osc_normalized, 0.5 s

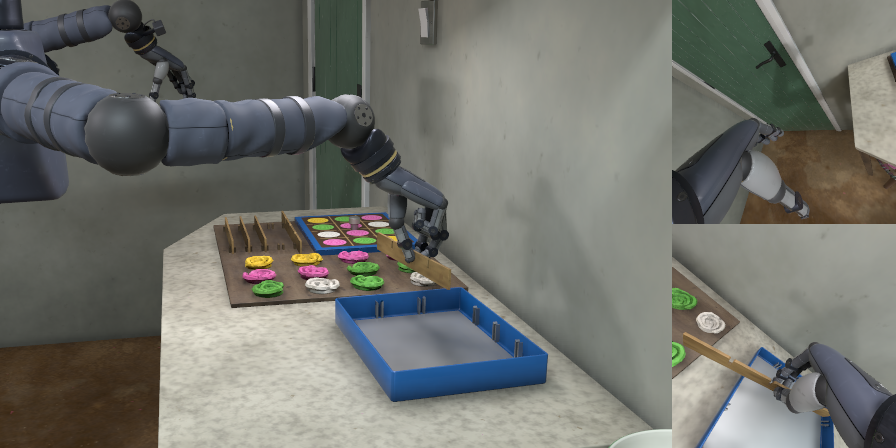R 609 -434 115, 0 -4 -100, 100 -8 0, 0, tips 15 39 124, 24 52 126, 6 54 125, -10 43 56, -22 42 51. L 380 480 265, 0 0 -100, -88 -48 0, 96, tips 15 12 123, 21 -106 124, 4 -106 125, -13 -107 122, -28 -104 102. Base. Camera 148 -1454 436, 31 92 -24, 95 -32 0

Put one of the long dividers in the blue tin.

[0.091, -0.587, -0.134, -0.013, -0.003, 0.015, 1.00, 0.000, 0.000, 0.000, 0.000, 0.000, 0.000, 0.000, 0.000, 0.000, 0.000, 0.000, 0.000, 0.000, 0.000, 0.000, 0.000, 0.000, 0.000, 0.000, 0.000, 0.000, -1.00, 0.000, 0.000, 0.000, 0.000, 0.000, 0.000, 0.000, 0.000, 0.000, 0.000, 0.000, 0.000, 0.000, 0.000, 0.000, 0.000, 0.000, 0.000]
